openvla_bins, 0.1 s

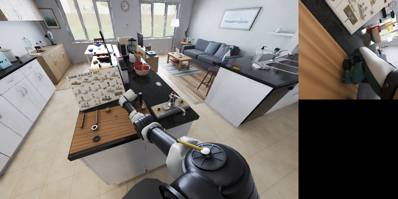R -133 47 924, 28 67 69, -38 -58 72, 24, tips 16 20 106, 17 73 107, 7 44 71, -10 40 63, -21 39 57. Base. Head -42 38. Camera 624, 0 -78 -63

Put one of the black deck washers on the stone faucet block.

128 121 123 128 128 128 23 128 128 128 128 128 128 128 128 128 128 128 128 128 128 128 128 128 128 128 128
